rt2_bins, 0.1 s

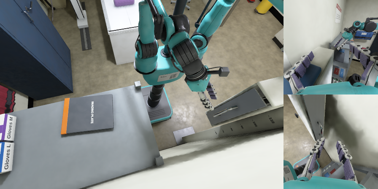R 464 -34 125, 50 50 -71, 72 -69 2, 42. L 438 242 251, 33 -94 -7, -90 -34 26, 116. Camera 569 -372 626, -37 13 -92, 26 97 3

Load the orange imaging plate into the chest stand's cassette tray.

0 129 141 116 129 128 134 161 128 128 128 128 128 128 0
